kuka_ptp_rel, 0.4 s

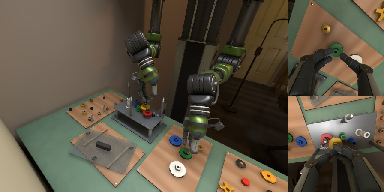R joints -22 2 110 35 -91 123, 439 -5 135, 0 0 -100, -7 -100 0, 0, tips 0 -5 145, 12 3 146, -12 2 146. L joints -4 -6 103 -23 -65 -143, 484 230 49, -1 0 -100, 87 49 -1, 18, tips 0 18 145, 12 -16 146, -12 -16 146. Torso joints 728. Base. Camera 853 271 459, -69 -49 -53, -61 79 6

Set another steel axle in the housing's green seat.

R: PTP_REL {A1 0.78, A2 -0.05, A3 2.05, A4 -0.42, A5 -1.02, A6 2.09}
R: SET_thumb({thumb_x 0.0, thumb_y -6.8, thumb_z 2.1})
R: SET_index({index_x 0.0, index_y 6.0, index_z 1.2})
R: SET_middle({middle_x 0.0, middle_y 7.5, middle_z 0.9})
L: GRIP(17.7)
